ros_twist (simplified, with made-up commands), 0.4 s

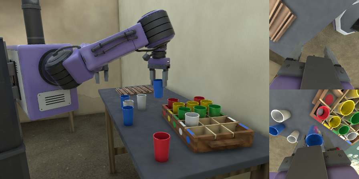R 522 -200 188, 0 1 -100, 26 -97 0, 54. L 512 333 129, 0 0 -100, -96 -26 0, 74. Base. Camera -138 -830 384, 61 75 -24, 77 -63 -3

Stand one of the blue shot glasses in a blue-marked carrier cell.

right_twist: {linear: {x: -0.006, y: -0.241, z: 0.005}, angular: {x: 0.00, y: 0.00, z: 0.00}}
right_gripper: {position: 0.052}
left_twist: {linear: {x: 0.000, y: 0.000, z: 0.000}, angular: {x: 0.00, y: 0.00, z: 0.00}}
left_gripper: {position: 0.074}
cmd_vel: {linear: {x: 0.000, y: 0.000}, angular: {z: 0.000}}
